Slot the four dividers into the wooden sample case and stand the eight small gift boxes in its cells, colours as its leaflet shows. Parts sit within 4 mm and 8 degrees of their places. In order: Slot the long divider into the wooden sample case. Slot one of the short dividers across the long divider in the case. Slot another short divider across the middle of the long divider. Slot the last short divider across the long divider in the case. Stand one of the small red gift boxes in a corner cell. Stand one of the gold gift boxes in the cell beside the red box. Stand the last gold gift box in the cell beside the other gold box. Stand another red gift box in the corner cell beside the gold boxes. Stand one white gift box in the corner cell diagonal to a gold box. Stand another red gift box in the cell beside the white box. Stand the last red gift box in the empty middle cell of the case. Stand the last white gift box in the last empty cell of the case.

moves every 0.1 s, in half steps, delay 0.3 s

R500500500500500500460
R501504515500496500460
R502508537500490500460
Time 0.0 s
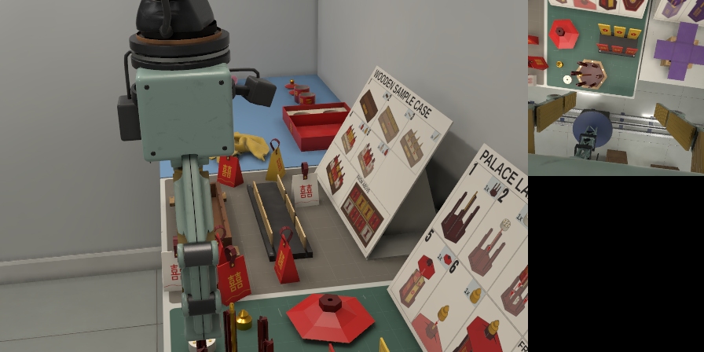C523 R481592400500600500515500401176e414411411

R506516568500482500460
R508522594500476500460
R507528608500472500460
R506528612500470500460
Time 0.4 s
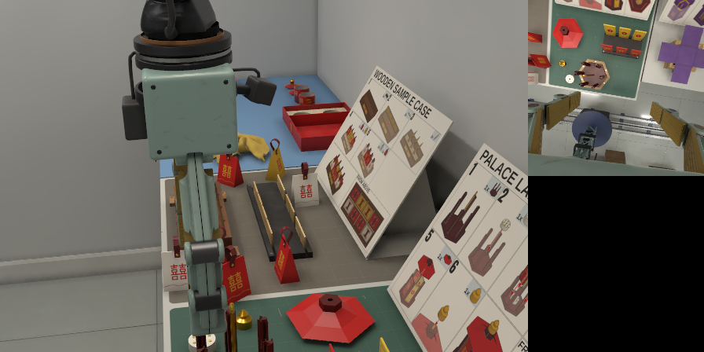C523 R482594408500600500522500403148e416412415

R506528612503470499460
R508526613504470499460
R508528613504470499460
R510528613504470499460
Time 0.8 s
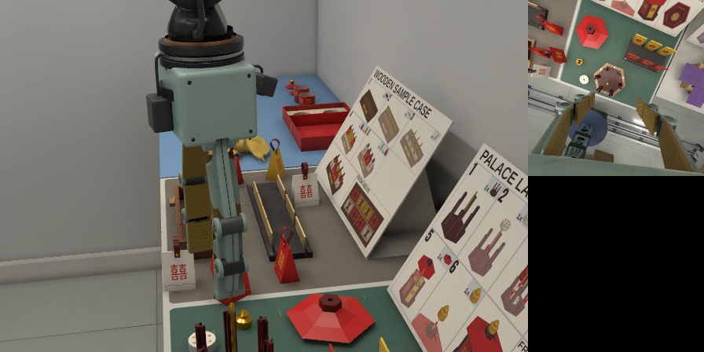C523 R483600431500600498542499409090e421415430

R510528613503470499460
R508526613503470499469
R508528613504470499500
R510528613504470499500
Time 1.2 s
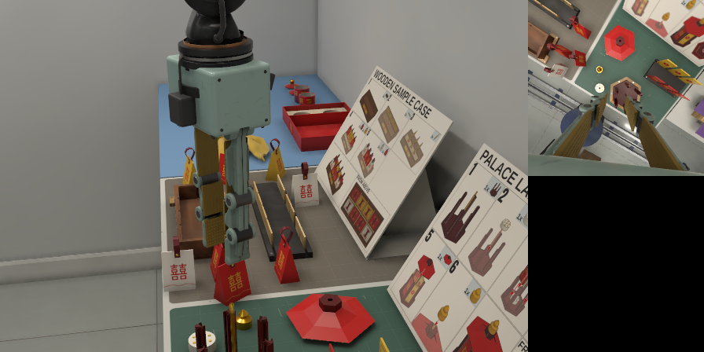C523 R485606454500600498561499421032e425420445

R508528613504470499500
R507528615504470499500
R508528613504470499500
R510528613504470499500
